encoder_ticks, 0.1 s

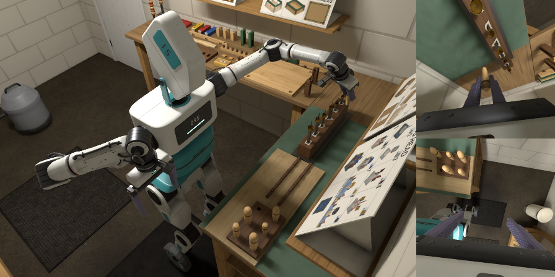R joints -4 118 43 115 133 -107 43, 290 -325 346, 0 0 -100, 1 -100 0, 128. L joints 123 66 -114 77 -108 91 -107, 518 606 247, 20 45 -87, -92 40 0, 23. Torso joints 383. Base. Camera 855 -605 1182, -52 48 -71, 75 65 -10
1999,3385,2537,3357,3560,825,2542,128,3448,2803,756,2929,822,3088,831,23,383,0,0,2048

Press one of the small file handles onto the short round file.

1999,3385,2536,3358,3560,826,2542,128,3469,2855,722,2895,799,3062,791,1,384,0,0,2048
